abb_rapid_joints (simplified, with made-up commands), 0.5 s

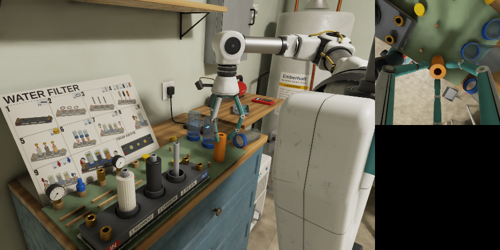R joints 116 65 -104 120 -78 91 -48, 399 -234 99, 0 0 -100, 21 -98 0, 43, tips 0 -29 199, 25 14 199, -22 13 200. Torso joints 322. Base. Camera -37 363 433, 66 -65 -38, -70 -71 2
MoveAbsJ [116.2,64.9,-103.9,120.1,-78.3,91.3,-48.0], v10, fine, tool0;
g_MoveTo 42.8;
Set_thumb [0.0,-29.0,199.2];
Set_index [24.7,14.4,199.2];
Set_middle [-22.4,12.8,199.7];
Set_torso [322.4];
Set_base [0.0,0.0,0.0];

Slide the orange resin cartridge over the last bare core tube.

MoveAbsJ [117.6,64.8,-105.7,120.2,-78.2,90.5,-48.1], v20, fine, tool0;
g_MoveTo 20.6;
Set_thumb [0.0,-26.3,199.2];
Set_index [23.1,12.9,199.4];
Set_middle [-18.5,11.1,198.8];
Set_base [0.1,-0.1,0.0];
